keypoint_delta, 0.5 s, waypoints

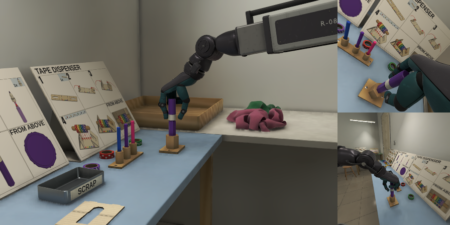R 13 206 1119, 1 100 -1, -92 1 39, 28, tips 15 26 121, 24 69 123, 6 69 123, -9 31 78, -18 32 70. Base. Camera 1117, 0 17 98, 100 1 0

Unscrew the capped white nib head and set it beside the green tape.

R498498496461501479535500527t500500500i500500500r500500499l500500500 B500500500
